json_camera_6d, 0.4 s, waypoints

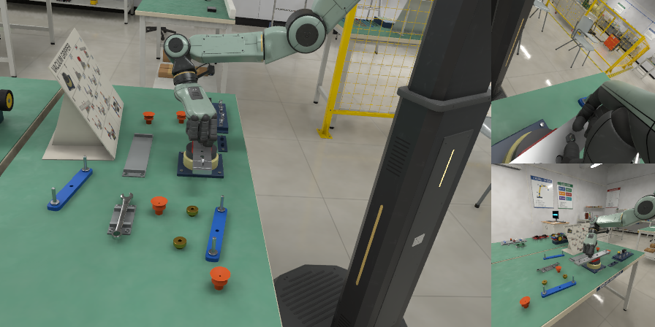R -122 -53 1193, -9 90 43, 52 42 -75, 9, tips 22 36 128, 23 76 131, 8 53 89, -13 48 80. Base. Camera 1432, 11 -87 -48
{"arm": {"position": [-0.122, -0.053, 1.193], "rotation": [0.851, -0.155, 0.501, 0.517, 0.415, -0.749], "gripper": 0.009, "thumb": [0.022, 0.036, 0.128], "index": [0.023, 0.076, 0.131], "middle": [0.008, 0.053, 0.089], "ring": [-0.013, 0.048, 0.080]}, "base": [0.000, 0.000, 0.000]}

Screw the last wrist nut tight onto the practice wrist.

{"arm": {"position": [-0.121, -0.054, 1.194], "rotation": [0.851, -0.162, 0.499, 0.517, 0.419, -0.747], "gripper": 0.008, "thumb": [0.022, 0.037, 0.128], "index": [0.023, 0.074, 0.131], "middle": [0.008, 0.053, 0.089], "ring": [-0.013, 0.048, 0.079]}, "base": [0.000, 0.000, 0.000]}
